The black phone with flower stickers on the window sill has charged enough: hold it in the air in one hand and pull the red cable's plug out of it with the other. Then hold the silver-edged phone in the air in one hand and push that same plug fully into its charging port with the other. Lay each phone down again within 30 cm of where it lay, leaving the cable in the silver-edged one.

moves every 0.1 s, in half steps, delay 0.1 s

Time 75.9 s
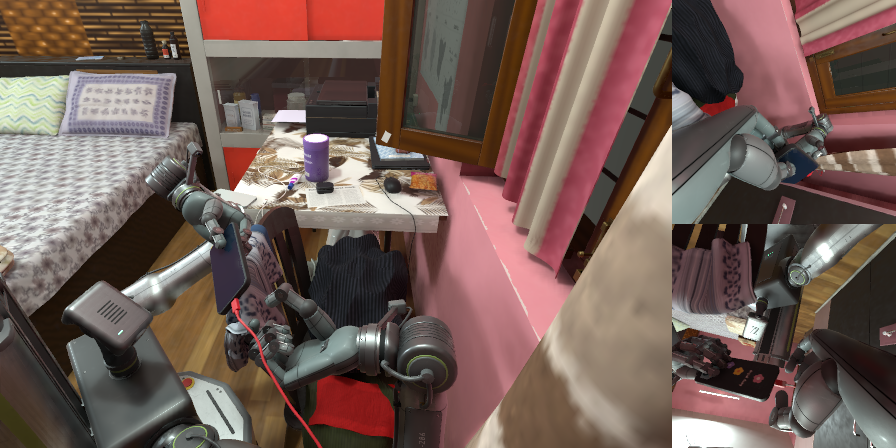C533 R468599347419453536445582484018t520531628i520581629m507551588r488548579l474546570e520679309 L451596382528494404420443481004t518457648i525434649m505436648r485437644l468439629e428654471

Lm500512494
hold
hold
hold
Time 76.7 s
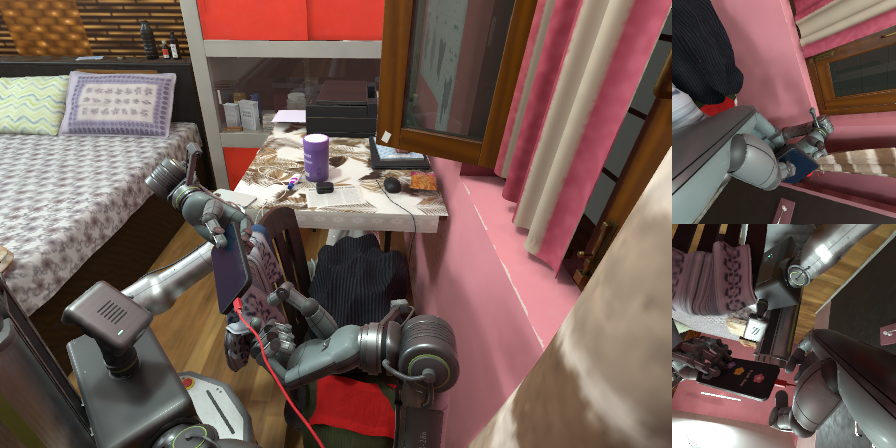C533 R469599347419453537445582484018t520531628i520581629m507551588r488548578l474546570e520679310 L451596382528494404420443480004t517457648i525434649m506435648r485437644l468439629e428654470

hold
hold
hold
hold
hold
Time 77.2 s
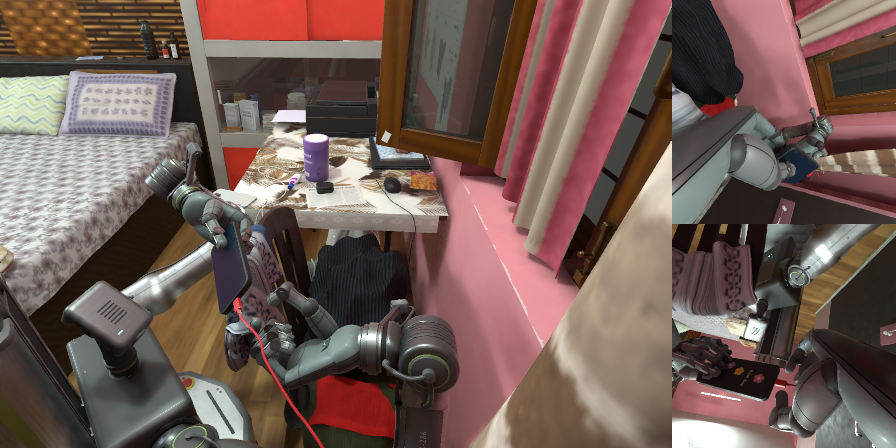C533 R469599347419453537445582484018t520531628i520581629m507551588r488548578l474546570e520679310 L451596382528494404420443480004t517457648i525434649m506435648r485437644l468439629e428654470

hold
Lt504464483
hold
hold
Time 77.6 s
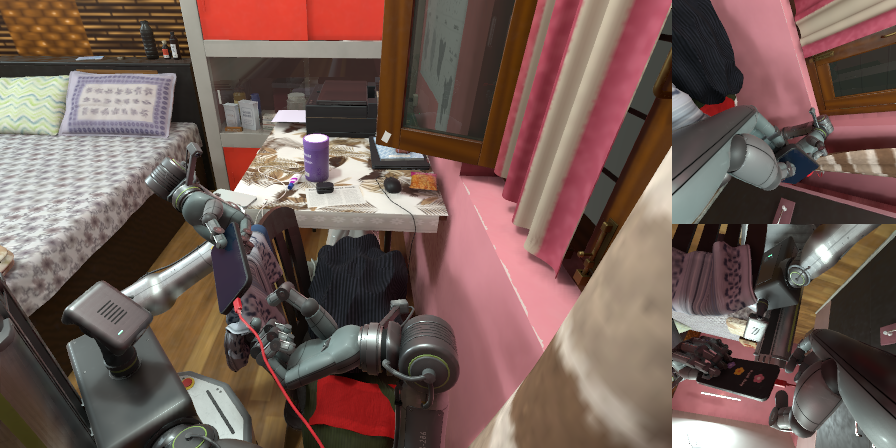C533 R469599347419453537445582484018t520531628i520581629m507551588r488548578l474546570e520679310 L451596382528494404420443480004t518457648i525434649m506435648r485437644l468439629e428654470

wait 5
R489496500499502502500t500503500i500497500
R479496497500504504500t500502500i500498500
R469496497500506509500t501508497i501492497m500500498r500501498l501501498
R460494495502508514500t500501500i500498500m500501500r500500501l500500501
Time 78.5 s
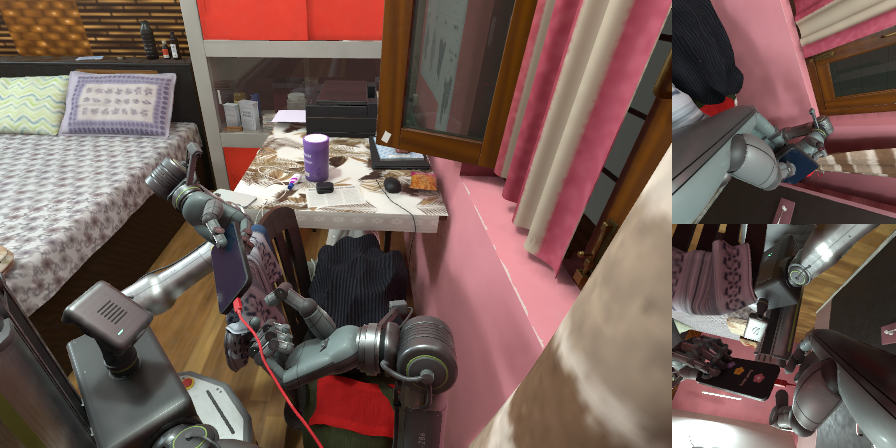C533 R468599347420453537444582484015t520532628i520579630m507551588r488548578l474546570e519679308 L451596382528494404420443480004t518457648i525434649m506435648r485437644l468439629e428654470

R458492496502510516500t500501500i500498500r500500501l500500501
R459492499501508513500t501506499i501493498m500500498r500500498l500500499
R469492501500506509500t500500501i500500501m500500501r499500500l501500500
R479492504t500502499i500497499m500499500r500500499
